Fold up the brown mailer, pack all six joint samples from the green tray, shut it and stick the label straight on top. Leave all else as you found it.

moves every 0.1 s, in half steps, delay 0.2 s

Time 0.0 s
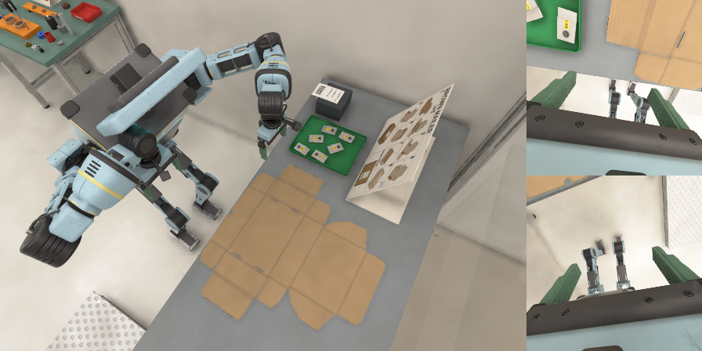C559 R408713375501600500442501418110e360675316 L491734421500600499443500418110e491692497

hold
B503498500
B510491501
B520483501
B529476502
B535471502
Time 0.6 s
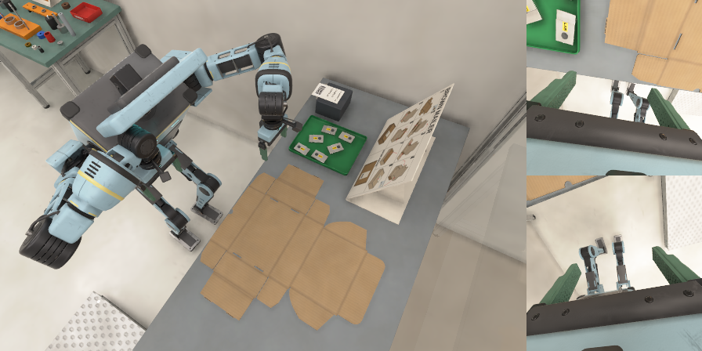C559 R408712374501600500443500418110e361675314 L492733420500600499443499418110e492692495

B536470502
B534472502
B529476501
B521482501
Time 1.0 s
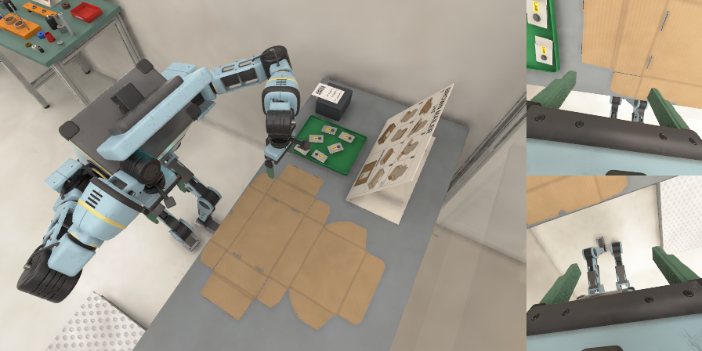C559 R415713353501600500443501418110e366675296 L498734400500600500444500417110e496692478

B510491501
hold
hold
hold
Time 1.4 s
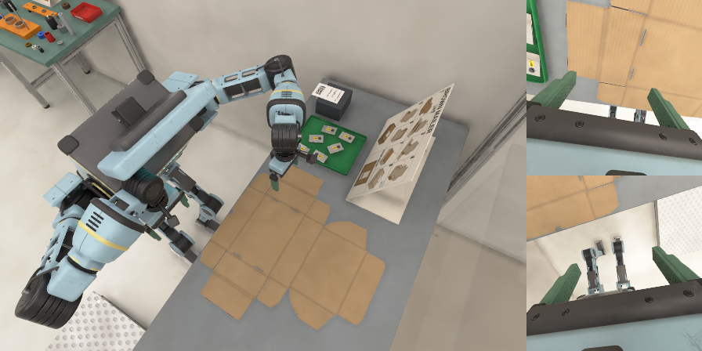C559 R417713343501600500443501418110e370675284 L500734390500600500444500417110e499692467

hold
hold
hold
hold
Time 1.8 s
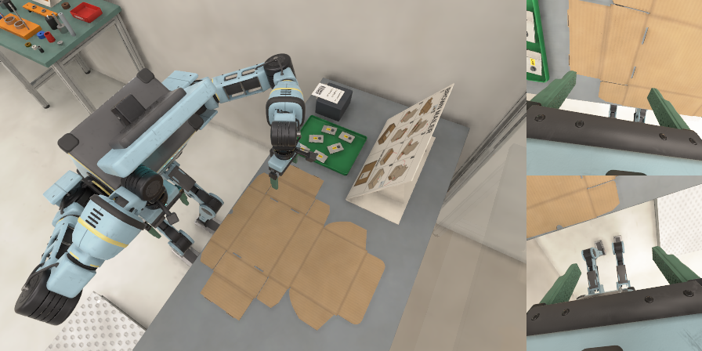C559 R417713345501600500443501418110e370675285 L500734391500600500444500417110e499692467

hold
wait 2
R501500504503502500500
R500502510508504501500
R499502516512506503500
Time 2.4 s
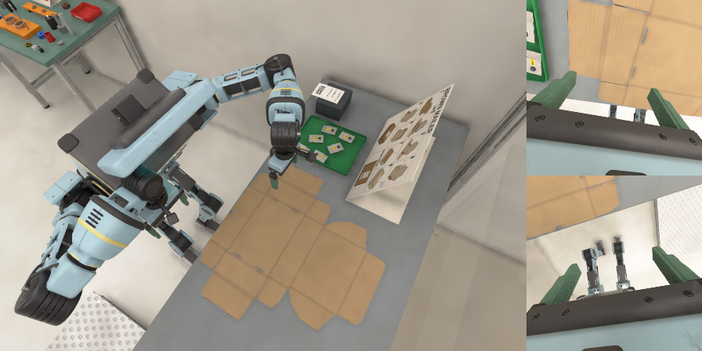C559 R417713345501600500443501418110e370675285 L500734391500600500444500417110e499692467

R498502521517510502500
R500502530521514505500
R499500536528516507500
R499498543532520509500
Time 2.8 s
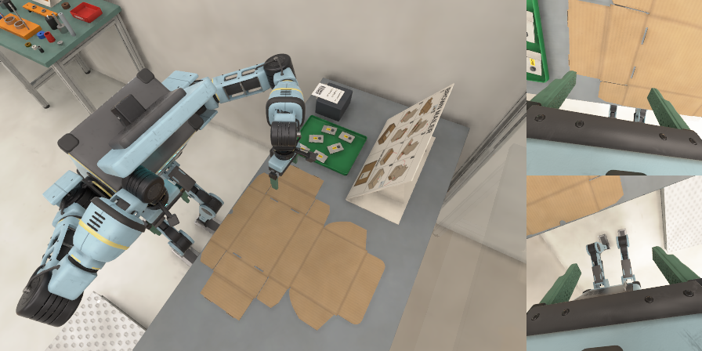C559 R417713348500600509439507421110e370676284 L500734391500600499444500417110e499692467

R499494546537524513500
R500486550542528516500
R501478554544530519500
R502470556548534524500e490524487
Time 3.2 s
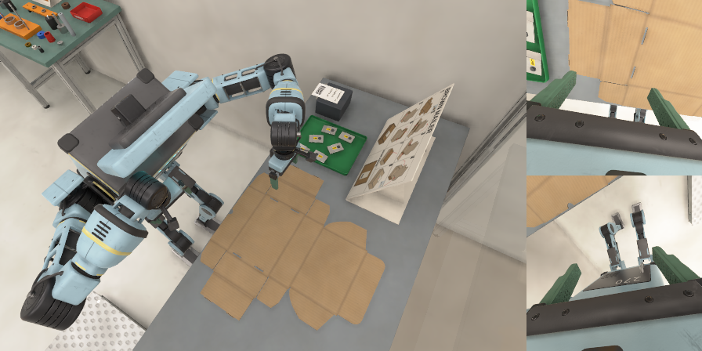C559 R417712357496595531427519434110e370680282 L500734391500600499444500417110e499692467

R506460555555538531500
R510448550559540539500
R515436544561542545500
R524426532563544551500
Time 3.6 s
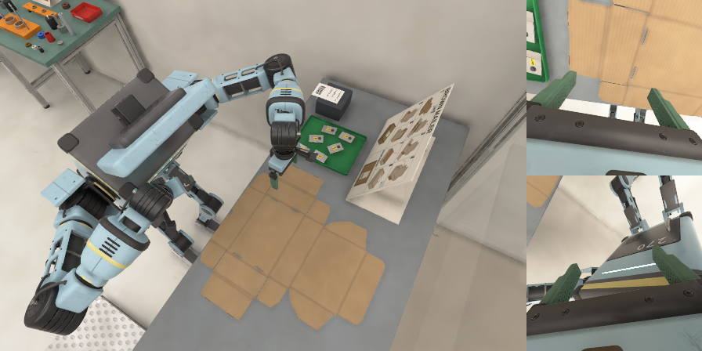C559 R417706369492576564410523463110e369686280 L500734391500600499444500417110e499691467

R534420519566546558500
R546414501569544566500
R558416481572544571500
R573420461574542577500
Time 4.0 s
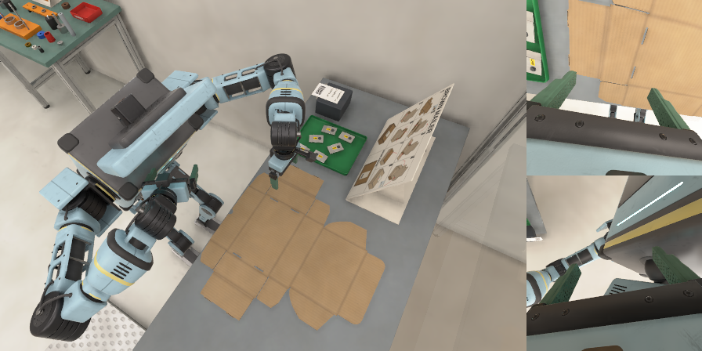C559 R421693375496542590400500495110e367695277 L500734391500600499444500417110e499692467

R581430442575540581500
R589446422575536584500
R592462409575532584500e475532493
R596476404576530583500e482528496
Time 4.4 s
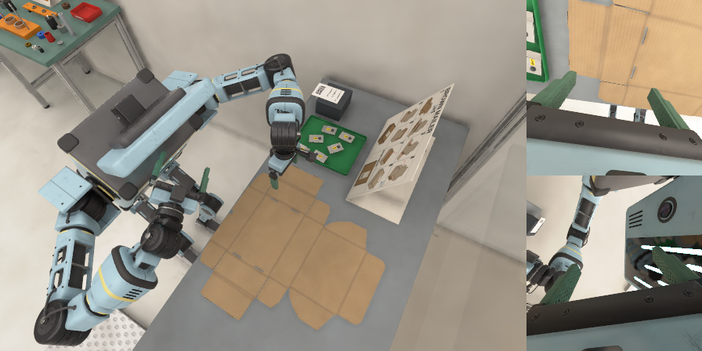C559 R437674368522488597422438510110e363704275 L500734391500600499444500417110e499692467

R599490412572528581500e497522500
R600500426565526574500e511508502
R599506442553524565500
R594514452545524561500
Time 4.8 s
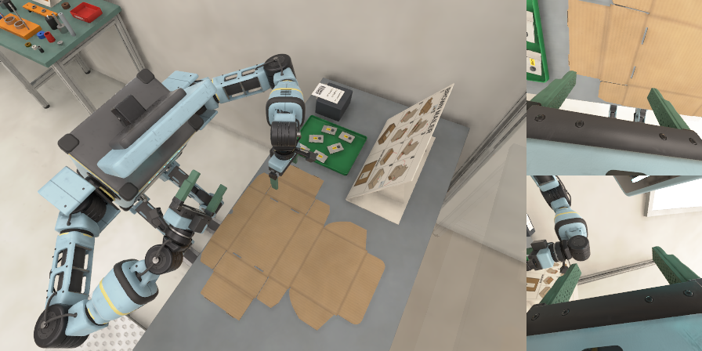C559 R458668349558465574472407477110e360710274 L500733391500600499444500417110e499692467

R588522457543526558500
R579532462541528555500
R571540465538528554500e541490512
R561546468538528554500e537476513
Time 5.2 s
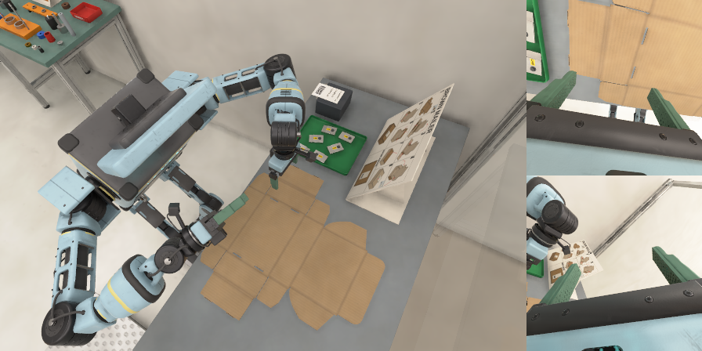C559 R478672337584476549508417445110e366708275 L500734391500600500444500417110e499692467

R550550470537528553500e538478514
R538556474537528553500e538488514
R529558479534530552500e536482515
R518558481530530550500e534484515
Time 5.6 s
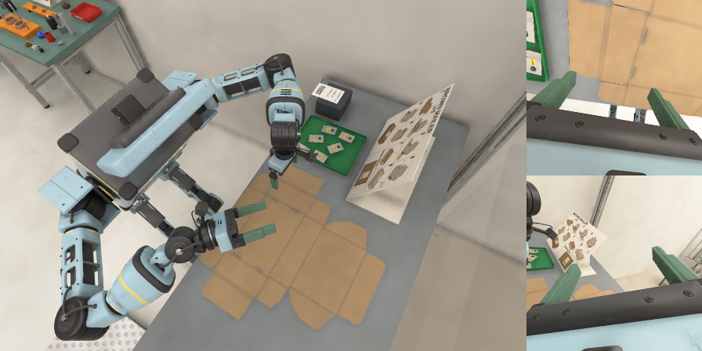C559 R491681330597502526522443421110e374706278 L500734391500600500444500417110e499692467

R508558487527530547500e531486515
R499560488526530545500
R491556492523530545500
R482552493521530545500
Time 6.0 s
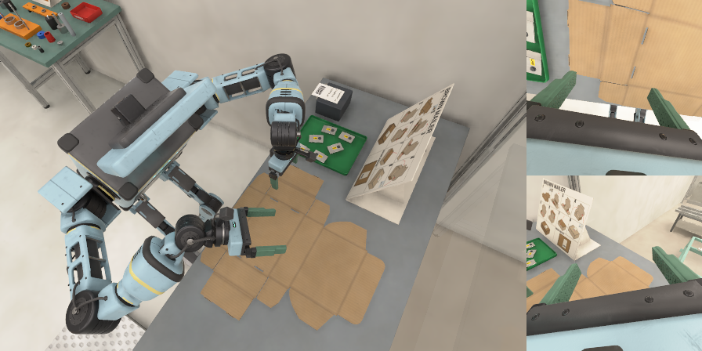C559 R495694325594533508518471406110e382703281 L500734391500600500444500417110e499692467

R476546495517530542500
R472542496514530539500e529488519
R466538495513530535500e522496513
R464536492513530535500
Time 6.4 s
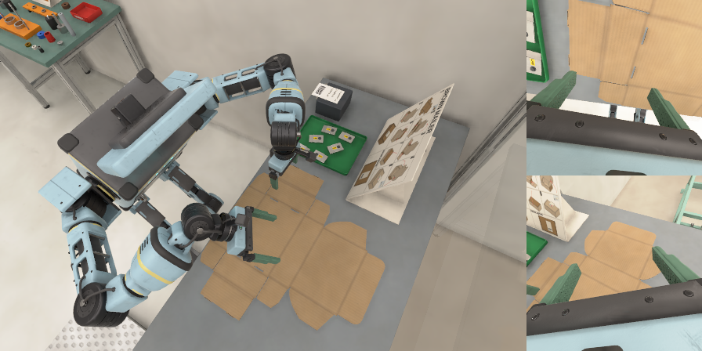C559 R491705324579561496502490400110e388699285 L500734391500600500444500417110e499692467

R460530490512528533500
R458528487511528532500
R458524484511528529500
R458522481513528528500e508504504
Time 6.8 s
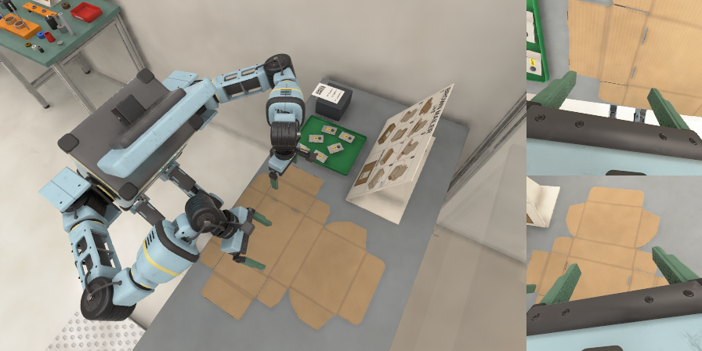C559 R483713322559579487481498402110e391697287 L500734391500600500444500417110e499692467

R458520481512526526500
R460516483509522523500
R465512483510520520500
R470510487508518517500
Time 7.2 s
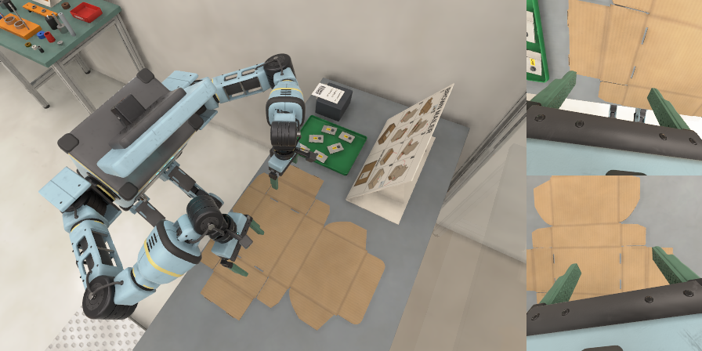C559 R474718318539591484461501408110e392697288 L500734391500600499444500417110e499692467

R474508489505514514500
R481504492506510511500
R488502494503506508500
R493502498501504504500
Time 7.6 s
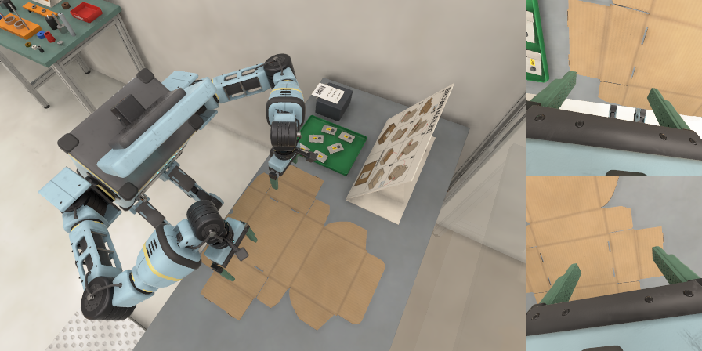C559 R468720316527595485450500413110e392697287 L500734391500600499444500417110e499692467

hold
hold
R512532476499500498460e488504491 L534518492495500494460
R521564452500500497460e478520484 L570538483490498487460
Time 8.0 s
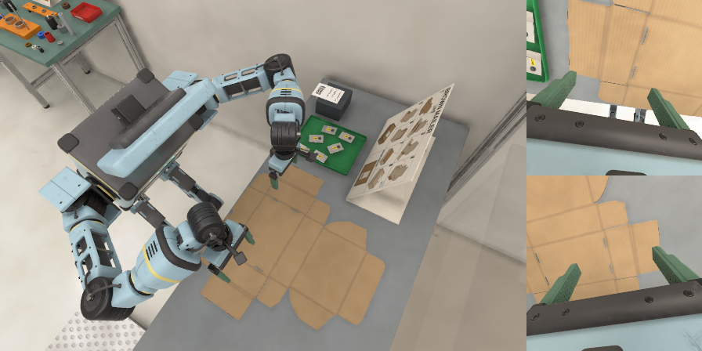C559 R466720314521597486446500416110e391697287 L500734391500600499444500417110e499692467

R525578439500500497460e480534483 L586546481490498483460
R525576439499500498460 L586544481490498483460
R525572439498500497460 L586542481488498484460
R524576442498500497460 L586544481488498484460
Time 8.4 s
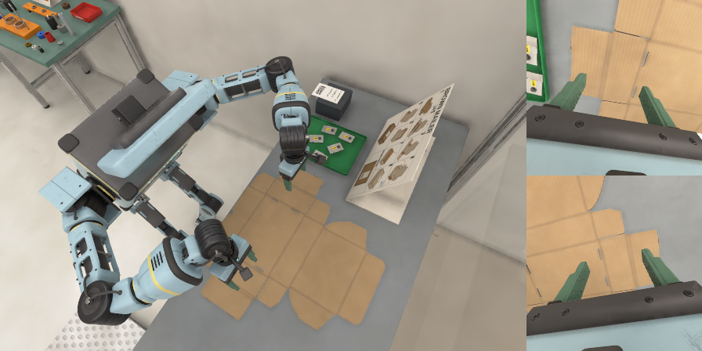C559 R469731306523596486446500416073e389701285 L512740389508600495445500417075e500695467

R523576441498500497460 L586544481488498481460
R523570443498500497470 L578542482490498483469e502518493
R514542465 L549526489493500488500
R504514489 L518506497496500495500
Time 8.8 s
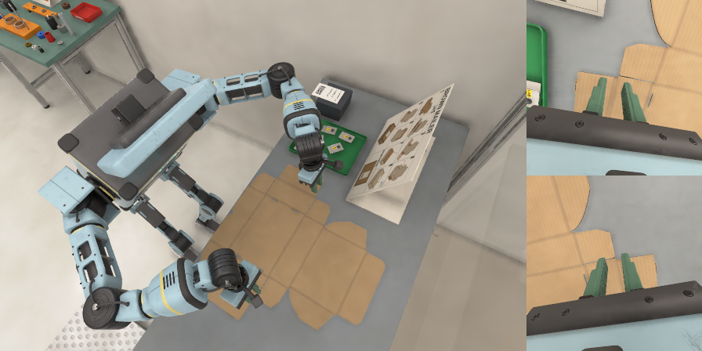C559 R475747294524596485447500416015e387710283 L530749385520597487446500416017e501701466

hold
L500498500
hold
hold
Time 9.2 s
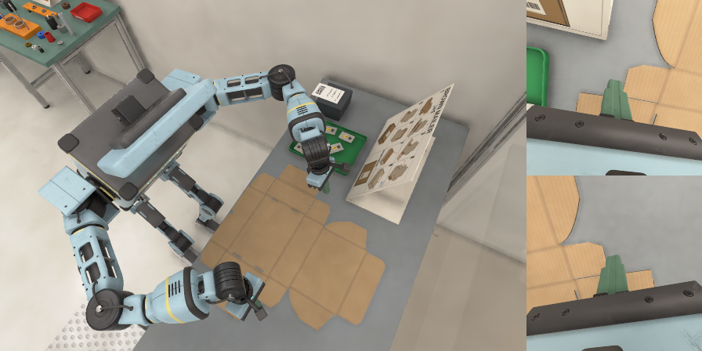C559 R476753289525596484447500415000e387712283 L536752384524596484446500416000e501702466

R515524524 L489524471
R529548543 L479548448
R525552537 L483550453
R512534516 L491534474
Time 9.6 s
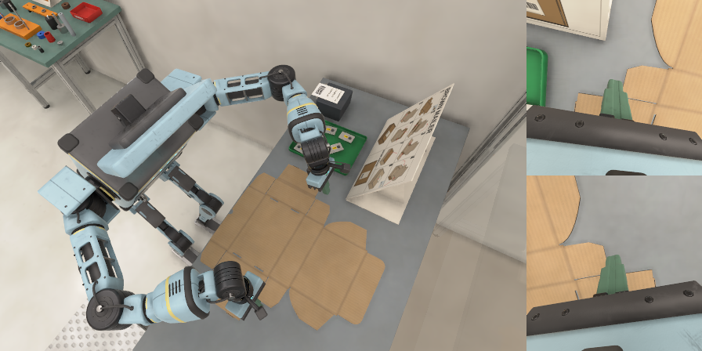C559 R477754291525595484446500416000e388713284 L535754381524596484446500416000e501703464

R503522508 L494524492
R500520503 L497520500
R500514500 L498518501
hold
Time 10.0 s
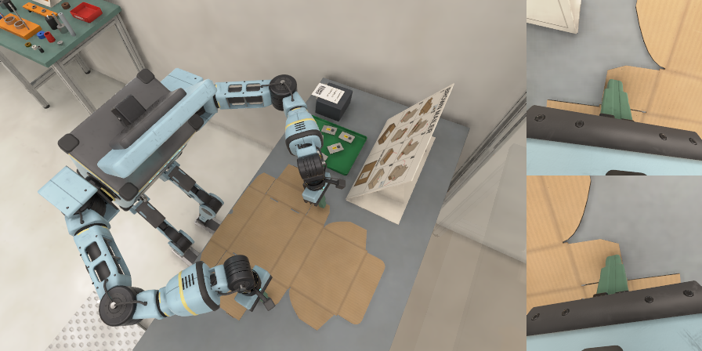C559 R481762296525596484447500415000e392717286 L533762375525596484446500416000e502706458

hold
R514514489501496502500 L502516499501496502500
R528514481501490502500 L502514496501490502500
R538516474501488502500 L504514495501488502500
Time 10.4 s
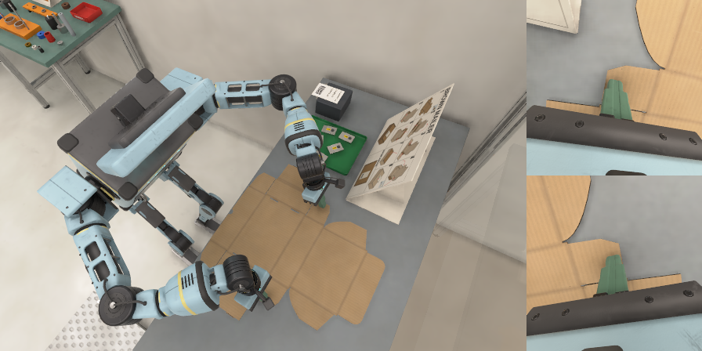C559 R481762296526595484447500415000e392718286 L533762375525595484447500416000e502707458

R539516471500490500500 L504514492501488502500
R539516471500490500500 L504514492501490502500
R535514474500490500500 L504512492501490502500
R526502481 L502502493e498490494
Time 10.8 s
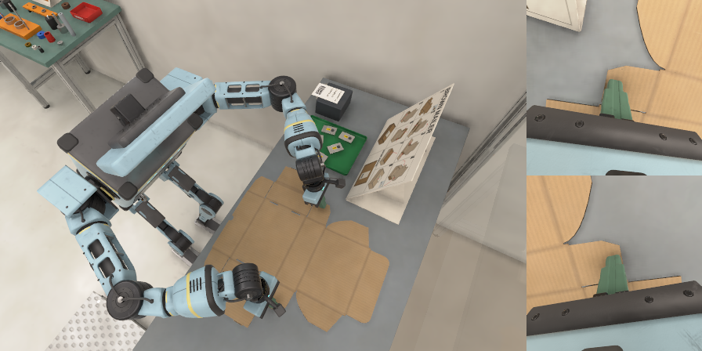C559 R488762292527596487454501411000e396718289 L533762374527595486454500411000e501707456

R509492486 L504490499
R492490469499498498500 L515488524
R478492454 L523494548
R481502464 L517502540
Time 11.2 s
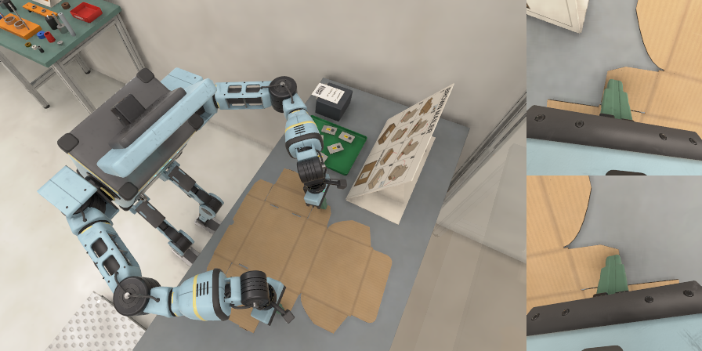C559 R492762288527596488457501410000e400717292 L534761374526596488457500410000e501705455

R494512485 L506512515
R500516497 L501516502
R500516500 L500516500
hold
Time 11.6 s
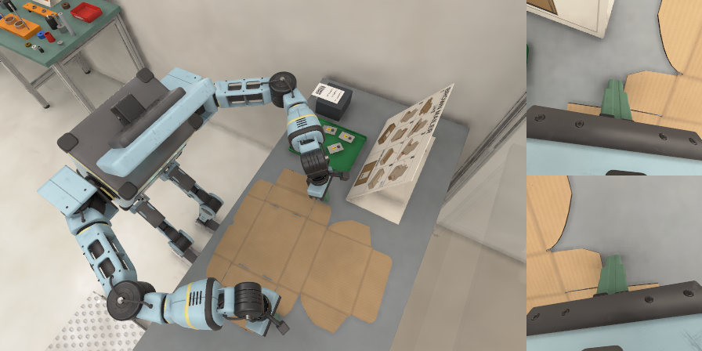C559 R489763282527595488458501409000e396717290 L537762380527596487457500410000e501706461

L500508500
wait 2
R498508507501502502500 L498508497
R497508512 L495506494
R496506518 L492506493501502502500
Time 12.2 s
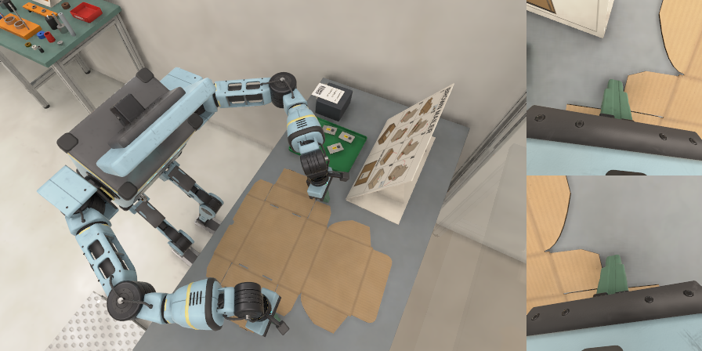C559 R489763281528595487458500409000e396718290 L537763380527595487457500410000e501706461

R497506520502502503500 L490504490
R501504522 L488504484498502501500
R505504521 L488504481
R506504515 L492502486
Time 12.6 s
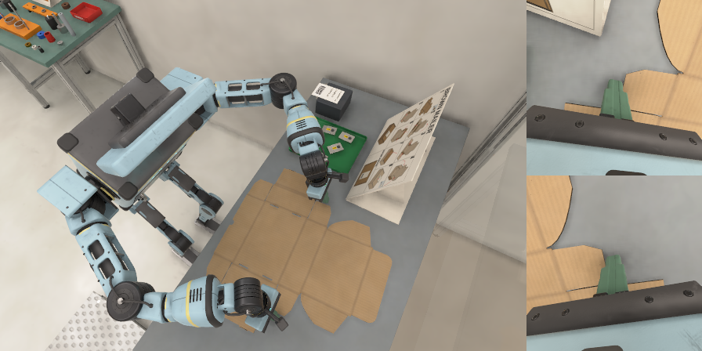C559 R488763284527595486456500410000e396718289 L536763379527596488456501410000e501706460

R507500512 L493498488
R505486514 L493486488
R506468515503498498500e502478499 L492468486
R509452523 L490452480e497472490
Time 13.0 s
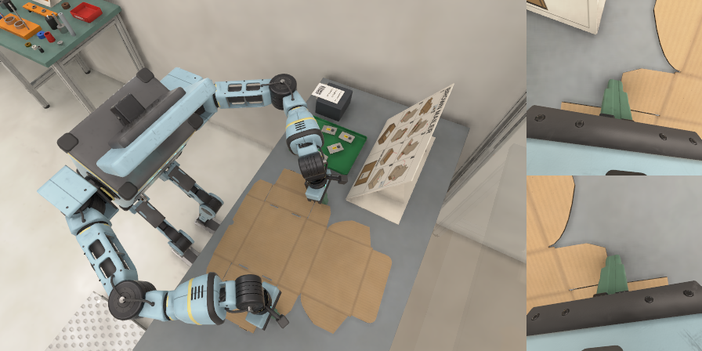C559 R488763285525596486455499411000e397718290 L535762378527596489457502410000e501706459

R512452526 L488452477
R506484511 L494482492
R496524488 L505524514
R493546480 L510546520
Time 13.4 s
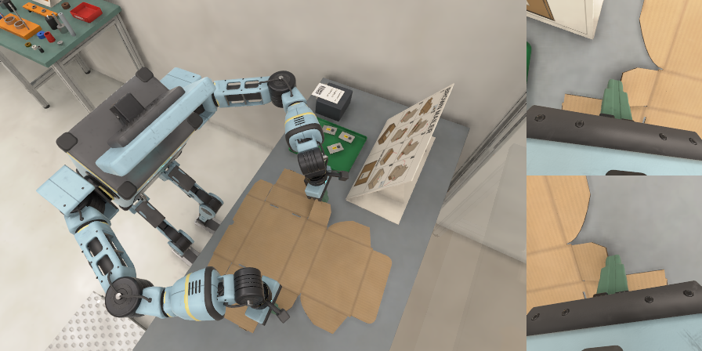C559 R489754287526595486456499410000e398712290 L534753376527595488456501410000e501702457

R494546485 L508546514
R498528497 L502530503
R504506509502500499500 L496508491498500501500
R508478517514500492500 L491478484486500508500
